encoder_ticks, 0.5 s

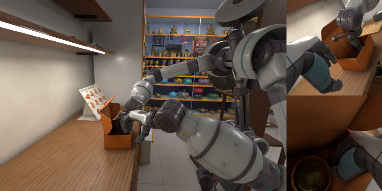R joints 84 23 -103 94 43 -95 129, 678 -43 865, 0 0 -100, 64 -76 0, 11, tips 21 47 153, 30 78 154, 6 79 154. L joints 11 38 1 122 67 -58 -24, 576 233 1010, 31 -29 -91, -66 62 -42, 50, tips 21 -23 153, 30 -93 155, 6 -93 154. Torso joints 554. Base. Camera 528 796 1316, 1 -98 -22, -100 -2 3
3001,2305,879,3115,2542,962,3511,11,21,47,153,30,78,154,6,79,154,2171,2481,2059,3442,2809,1386,1775,50,21,-23,153,30,-93,155,6,-93,154,554,0,0,2048

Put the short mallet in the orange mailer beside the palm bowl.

3000,2306,878,3116,2541,963,3512,12,25,45,153,29,77,154,5,79,154,2170,2481,2059,3442,2809,1386,1775,50,21,-24,153,30,-94,155,6,-93,155,554,0,0,2048
